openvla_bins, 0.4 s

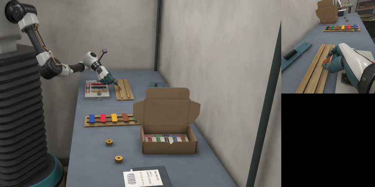R -154 -66 1751, 69 64 34, 13 36 -92, 12, tips 16 28 125, 16 66 125, 6 44 67, -10 41 60, -22 40 54. Base. Camera 652, 3 -93 -37

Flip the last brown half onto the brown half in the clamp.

118 134 128 127 128 127 0 128 128 128 128 128 128 128 128 128 128 128 128 128 128 128 128 128 128
